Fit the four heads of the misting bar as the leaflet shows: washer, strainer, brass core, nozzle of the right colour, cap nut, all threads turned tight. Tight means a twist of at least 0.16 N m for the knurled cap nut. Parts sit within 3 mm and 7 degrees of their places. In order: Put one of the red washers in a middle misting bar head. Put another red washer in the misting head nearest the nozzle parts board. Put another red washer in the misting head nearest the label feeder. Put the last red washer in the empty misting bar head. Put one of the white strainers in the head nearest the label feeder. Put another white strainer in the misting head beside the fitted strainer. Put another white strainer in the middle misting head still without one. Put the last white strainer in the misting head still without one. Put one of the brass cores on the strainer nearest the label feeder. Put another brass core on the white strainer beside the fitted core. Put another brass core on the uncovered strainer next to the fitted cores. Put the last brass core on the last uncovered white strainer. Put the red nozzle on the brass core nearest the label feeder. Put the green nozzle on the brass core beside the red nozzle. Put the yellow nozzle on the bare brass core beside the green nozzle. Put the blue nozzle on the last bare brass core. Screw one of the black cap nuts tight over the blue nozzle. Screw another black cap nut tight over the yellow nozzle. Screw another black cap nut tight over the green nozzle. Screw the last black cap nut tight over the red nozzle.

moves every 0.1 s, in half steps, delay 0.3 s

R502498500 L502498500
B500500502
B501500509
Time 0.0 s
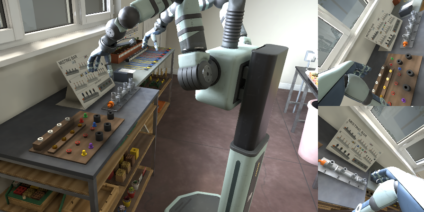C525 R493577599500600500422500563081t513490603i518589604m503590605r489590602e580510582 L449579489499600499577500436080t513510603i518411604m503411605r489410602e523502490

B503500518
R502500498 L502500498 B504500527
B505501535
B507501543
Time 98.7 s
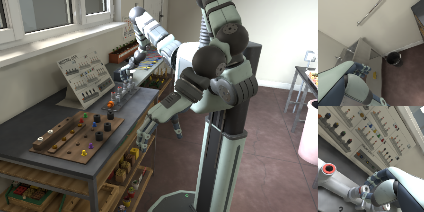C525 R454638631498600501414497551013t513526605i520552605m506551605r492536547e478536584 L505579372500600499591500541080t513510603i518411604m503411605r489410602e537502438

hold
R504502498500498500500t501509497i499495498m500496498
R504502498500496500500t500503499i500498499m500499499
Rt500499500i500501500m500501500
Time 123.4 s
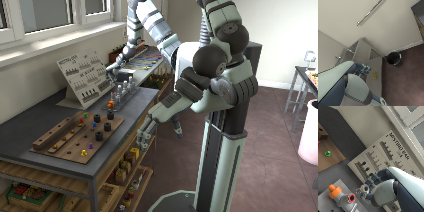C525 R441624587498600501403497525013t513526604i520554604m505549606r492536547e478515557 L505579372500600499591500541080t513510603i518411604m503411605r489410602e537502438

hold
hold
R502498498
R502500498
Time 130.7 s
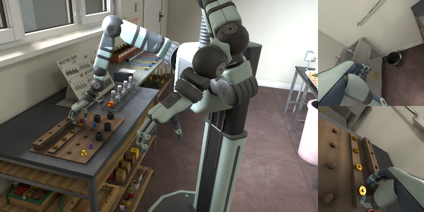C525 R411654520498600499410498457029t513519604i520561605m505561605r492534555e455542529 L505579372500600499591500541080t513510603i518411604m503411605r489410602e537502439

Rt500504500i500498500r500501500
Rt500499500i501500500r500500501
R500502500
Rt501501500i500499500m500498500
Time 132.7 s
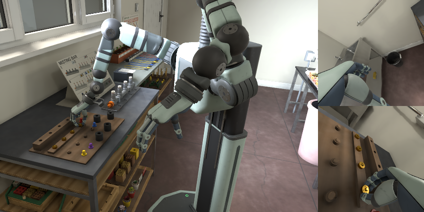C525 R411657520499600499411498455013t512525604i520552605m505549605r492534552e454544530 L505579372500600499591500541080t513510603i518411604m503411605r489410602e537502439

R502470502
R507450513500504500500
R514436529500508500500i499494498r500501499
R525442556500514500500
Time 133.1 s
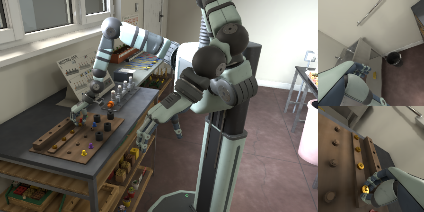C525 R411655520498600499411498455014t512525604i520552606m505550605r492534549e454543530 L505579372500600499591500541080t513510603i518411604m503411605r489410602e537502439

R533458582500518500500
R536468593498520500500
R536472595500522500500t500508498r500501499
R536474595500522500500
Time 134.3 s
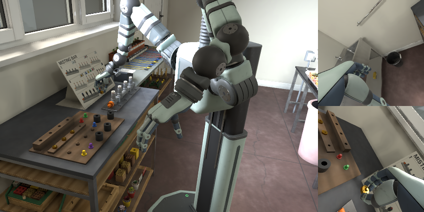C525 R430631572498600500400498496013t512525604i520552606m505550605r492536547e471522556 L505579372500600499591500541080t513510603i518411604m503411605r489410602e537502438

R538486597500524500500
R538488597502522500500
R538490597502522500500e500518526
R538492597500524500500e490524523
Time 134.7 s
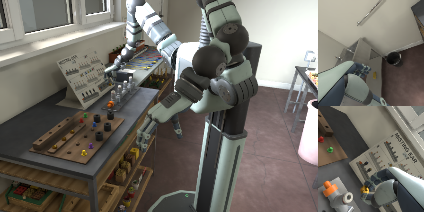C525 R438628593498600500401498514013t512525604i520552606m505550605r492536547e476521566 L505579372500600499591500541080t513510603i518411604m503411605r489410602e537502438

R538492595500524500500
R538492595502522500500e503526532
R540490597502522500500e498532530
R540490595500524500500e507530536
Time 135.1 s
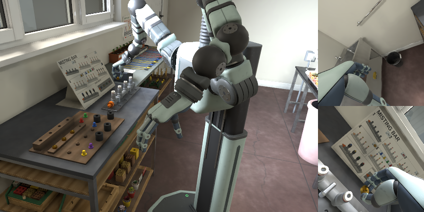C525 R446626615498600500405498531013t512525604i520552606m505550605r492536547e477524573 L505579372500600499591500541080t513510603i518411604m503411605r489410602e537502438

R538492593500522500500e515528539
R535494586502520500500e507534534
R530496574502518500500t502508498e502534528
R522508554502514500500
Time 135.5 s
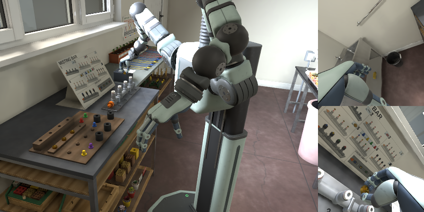C525 R454625637499600500412499547013t512525604i520552606m505550605r492536547e479530580 L505579372500600499591500541080t513510603i518411604m503411605r489410602e537502438

R515522535502510502500
R509522517
R504518506
R502508500500500500500
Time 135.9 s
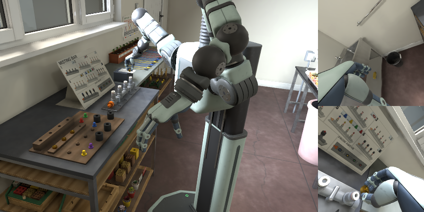C525 R459626652499600501418498558013t512525604i520552606m505550605r492536547e481537587 L505579372500600499591500541080t513510603i518411604m503411605r489410602e537502438

R502500498
hold
hold
R504506500
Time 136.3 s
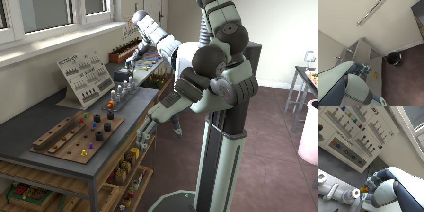C525 R460630654498600501419498559013t512525604i520552606m505550605r492536547e482540590 L505579372500600499591500541080t513510603i518411604m503411605r489410602e537502438

R504514500
R504520500
R504522500
R502520500
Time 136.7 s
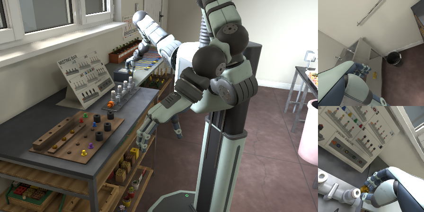C525 R460631653498600501419498559013t512525604i520552606m505550605r492536547e482541590 L505579372500600499591500541080t513510603i518411604m503411605r489410602e537502438

R502514500
R504510500
R502508498
hold
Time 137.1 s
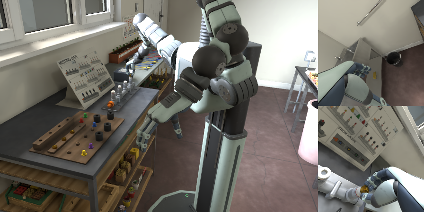C525 R460636654498600501419498559013t512525604i520552606m505550605r492536547e482543592 L505579372500600499591500541080t513510603i518411604m503411605r489410602e537502438

hold
Rt501510497i499493497m500497498
Rt501512497m500496498r500501500
Rt501509498i499495499m500497499
R504502498500498500500t500503499i499499500m500499500r499500500
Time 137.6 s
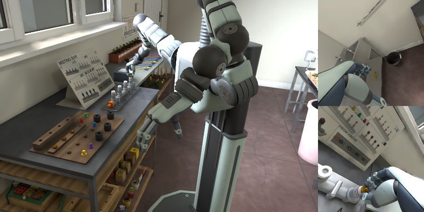C525 R460637654498600502419498559013t512524605i520551605m505549605r492536547e482544593 L505579372500600499591500541080t513510603i518411604m503411605r489410602e537502438

R504502498500496500500t500499500i500501500m500501500r500499500
Ri500501500m500501500
Rt500499500i500501500m500502500
R502498500i500501500
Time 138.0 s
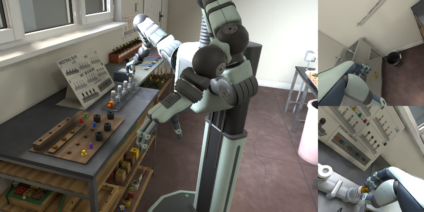C525 R460637654498600502418498558014t512524604i520552605m505549605r491536547e482545593 L505579372500600499591500541080t513510603i518411604m503411605r489410602e537502438

Rt501497500i500503500m500503500
Rt501494500i500507500m500509500r500499502
Rt501492500i500509500m500511500r500499504
Rt500495500r500499506
Rt500498500
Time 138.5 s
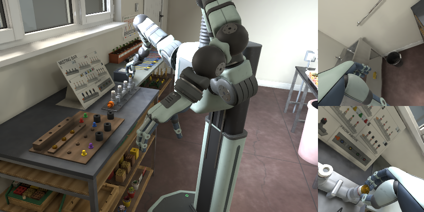C525 R460637654498600501418498557018t512522604i520554605m505551605r492535547e482545593 L505579372500600499591500541080t513510603i518411604m503411605r489410602e537502438

R502496498r500500504
R502484498
R502470494r500500502
R494460474500496500500
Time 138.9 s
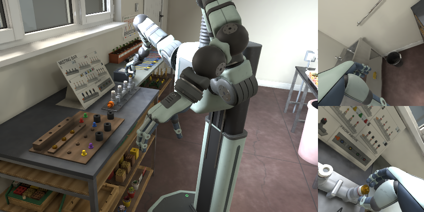C525 R460637654498600501418498557034t513515605i520562605m505562605r492534553e482545593 L505579372500600499591500541080t513510603i518411604m503411605r489410602e537502438

R484456451500490500500
R476472426500486500500
R469490408500484500500
R466500400498482500500
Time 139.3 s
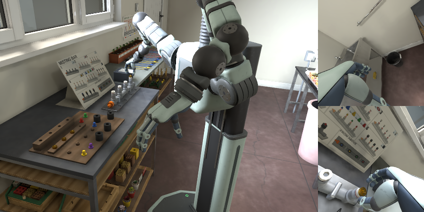C525 R459632651498600501417498556035t513515605i520563605m505562605r492534555e481541590 L505579373500600499591500541080t513510603i518411604m503411605r489410602e537502438

R466502400498482500500
R468502400500482500500
R468500400500482500500
R466500400498482500500
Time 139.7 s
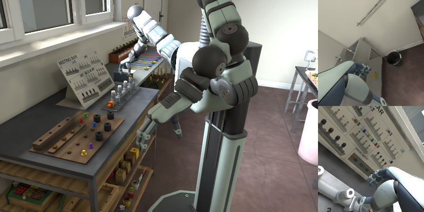C525 R452629632498600501411498546035t513515605i520563605m505562605r492534555e475533579 L505579372500600499591500541080t513510603i518411604m503411605r489410602e537502438

R466500400498482500500
R466502400500482500500
R466502402500484502500
R466504402498484500500
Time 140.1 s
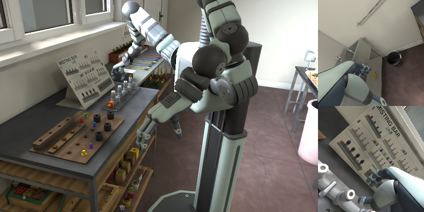C525 R445629610498600501406498533035t513515605i520563605m505562605r492534555e471528568 L505579372500600499591500541080t513510603i518411604m503411605r489410602e537502438

R466506400498482500500
R468506400500482500500
R468508400500482500500
R466512400500482500500
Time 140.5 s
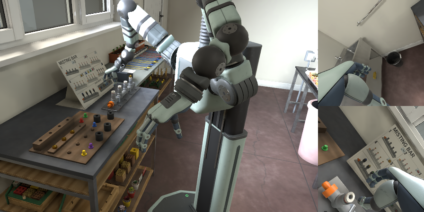C525 R436630588498600501402498520035t513515605i520563605m505562605r492534555e467525555 L505579372500600499591500541080t513510603i518411604m503411605r489410602e537502438

R466512402500482502500
R466514402498482502500
R466516402498482500500
R466516404500482500500
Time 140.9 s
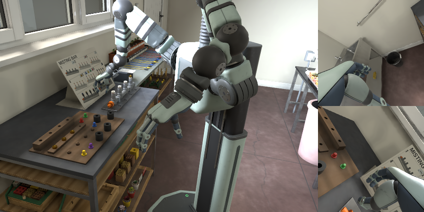C525 R429633566498600501400498507035t513515605i520563605m505562605r492534555e464525540 L505579372500600499591500541080t513510603i518411604m503411605r489410602e537502439

R466516402500482500500
R468516402500484500500
R468516402500484500500
R466516404500482500500
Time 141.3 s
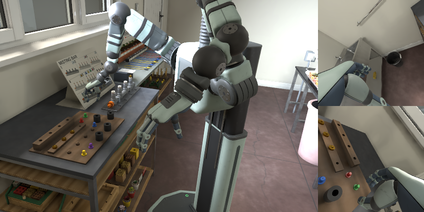C525 R421636544498600500400498493035t513515605i520563605m505562605r492534555e463528525 L505579372500600499591500541080t513510603i518411604m503411605r489410602e537502439

R469516408500482500500e506528447
R471516414498484502500
R474518428498488502500
R482524449500490500500
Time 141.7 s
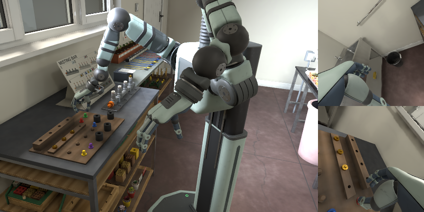C525 R413640522498600500402499480035t513515605i520563605m505562605r492534555e464533511 L505579372500600499591500541080t513510603i518411604m503411605r489410602e537502439

R489532469
R497530486500498500500
R500520496
R502510502
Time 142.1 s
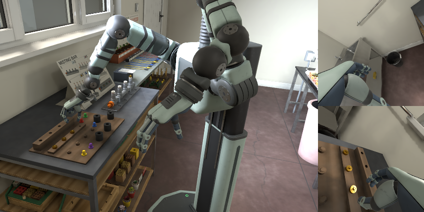C525 R407645506498600500405498470035t513515605i520563605m505562605r492534555e464539504 L505579372500600499591500541080t513510603i518411604m503411605r489410602e537502439

R502502502
hold
hold
hold
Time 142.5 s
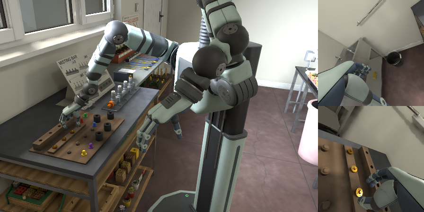C525 R407650504498600500405498469035t513515605i520563605m505562605r492534555e463543503 L505579372500600499591500541080t513510603i518411604m503411605r489410602e537502439

hold
R500498502
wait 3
R502510502t500504500i499496500m500497500
R504520502t500505500i499495500m500496500
R504526502t500505500m500496500
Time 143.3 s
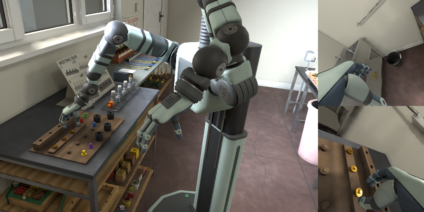C525 R407650504498600500405498469035t513515605i520563605m505562605r492534555e463543503 L505579372500600499591500541080t513510603i518411604m503411605r489410602e537502439

R504524502t500504499m500499500
R502518502t500501500
R502512500t500501500i500499500m500499500
Rt500505499i500497499m500497499r500500499
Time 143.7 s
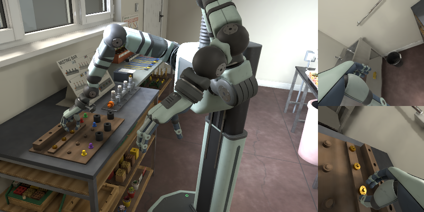C525 R407655504499600500405498469026t513520605i520558605m505559605r492534555e461546503 L505579372500600499591500541080t513510603i518411604m503411605r489410602e537502439

Rt500500501i501500500m500501500r500499500
Rt500499500m500500501
Rr500500501
R500502502500498500500t500501500i500499500
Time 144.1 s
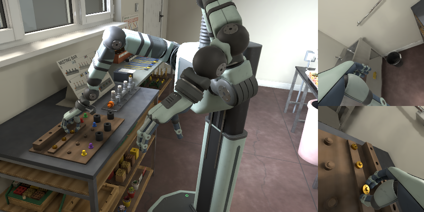C525 R407657504498600500405498469022t512522604i519556605m505557604r492534555e460548503 L505579372500600499591500541080t513510603i518411604m503411605r489410602e537502439

R502500502t500504500i500495500m500496500
R502500502500496500500m500494500
Rt500505500i500495500
R500500502t500505500i500495500m500494500
Ri499499500m500494500
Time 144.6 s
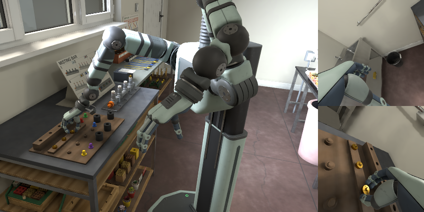C525 R407657504499600500405498468022t512522604i520556605m505557606r492534556e460548503 L505579372500600499591500541080t513510603i518411604m503411605r489410602e537502439

Rt500501500m500494500
Rt500506499i499497499m500498499r500500499
R502500502t501511497i499494499m500497498r500500498
Rt501515495i499493498m500496497r500500497
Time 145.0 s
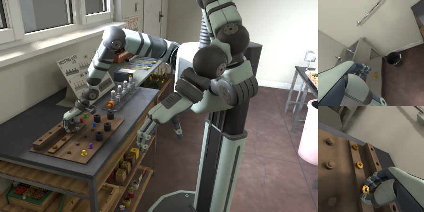C525 R407657504499600500406499467015t513523605i521552606m505551606r492534556e460548503 L505579372500600499591500541080t513510603i518411604m503411605r489410602e537502439

hold
Rt501513496r500500498
Ri499493498r500500498
Rr500500498
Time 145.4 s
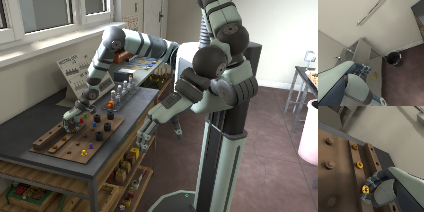C525 R407657504499600500406499467013t513525605i520552606m505550606r492534554e460548503 L505579372500600499591500541080t513510603i518411604m503411605r489410602e537502439

hold
R502496502r500500498
R502484502
R502468504
R507448515500502502500t501512497r500501498
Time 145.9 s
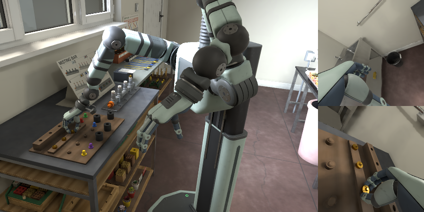C525 R407657504499600499406498467013t513525604i520552606m505550605r492534551e460548503 L505579372500600499591500541080t513510603i518411604m503411605r489410602e537502439

R515436533500506502500
R525446562500512500500
R533464588500518498500e503466532
R536474599498520500500r500501499e495474541
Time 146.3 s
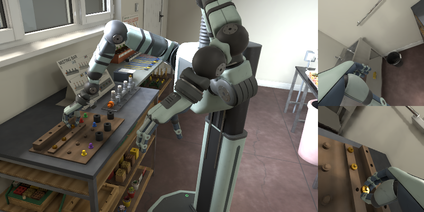C525 R408648507498600500405498468013t512525604i520552606m505550605r492535549e462543504 L505579372500600499591500541080t513510603i518411604m503411605r489410602e537502439

R538476599500520500500
R538478599500520500500
R538478599500518500500
R538476599500518500500
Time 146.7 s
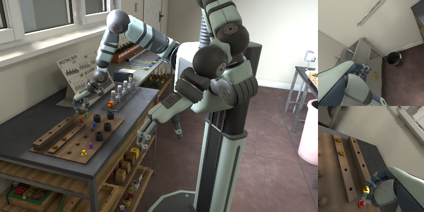C525 R415640526498600500402498481013t512525605i520552606m505550605r492535548e463534511 L505579372500600499591500541080t513510603i518411604m503411605r489410602e537502439

R540476599500520500500
R540478599500520500500
R540478599500520498500
R538478599500520498500
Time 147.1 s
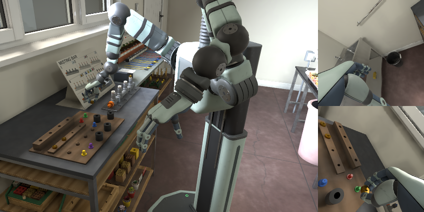C525 R423636548498600500400498495013t512525605i520552606m505550605r492536547e463528525 L505579372500600499591500541080t513510603i518411604m503411605r489410602e537502438

R540480597500520500500
R540482599502520500500
R540482599502520500500
R538482597500518500500
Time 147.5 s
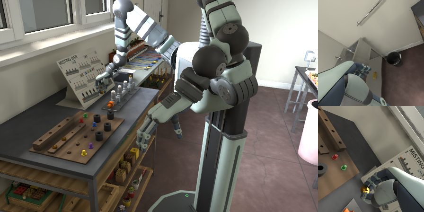C525 R431631570498600500401498511013t512525605i520552606m505550605r492536547e465524541 L505579372500600499591500541080t513510603i518411604m503411605r489410602e537502438

R538484599500520500500
R540486601502520500500
R540488599502520500500
R540488597500520500500
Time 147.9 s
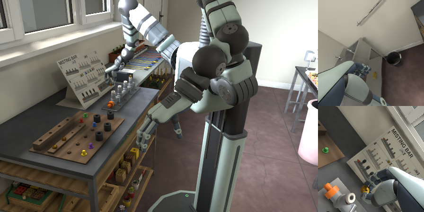C525 R439628592498600500403498526013t512525605i520552606m505550605r492536547e469523555 L505579372500600499591500541080t513510603i518411604m503411605r489410602e537502438

R540488597500520500500
R535490587502518500500
R532494576502516500500
R525506558500512502500
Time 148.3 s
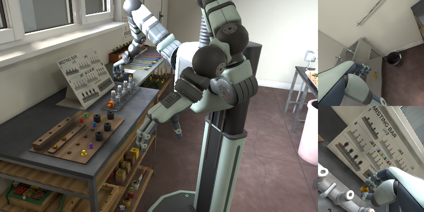C525 R448625614499600500408499540013t512525605i520552606m505550605r492536547e473524567 L505579372500600499591500541080t513510603i518411604m503411605r489410602e537502438

R517518539500508502500
R512522519
R504518506
R502510500
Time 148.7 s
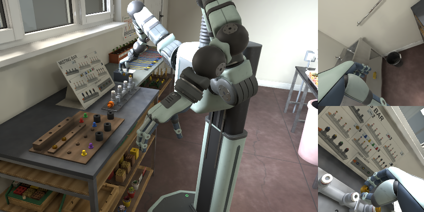C525 R453626630498600501413498550013t512525605i520552606m505550605r492536547e476528576 L505579372500600499591500541080t513510603i518411604m503411605r489410602e537502438

hold
hold
hold
hold
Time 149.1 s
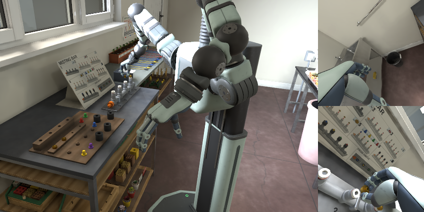C525 R454630632498600501414498551013t512525605i520552606m505550605r492536547e477531580 L505579372500600499591500541080t513510603i518411604m503411605r489410602e537502438

R502504500
R502514500
R504520498
R504522498
R502520500
R502514500
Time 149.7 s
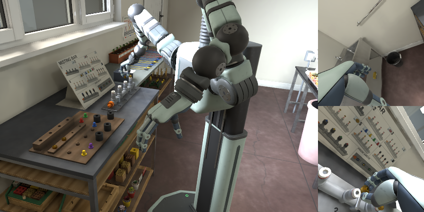C525 R454631632498600501414498551013t512525605i520552606m505550605r492536547e477532580 L505579372500600499591500541080t513510603i518411604m503411605r489410602e537502438

R504510498
R502508498
hold
hold
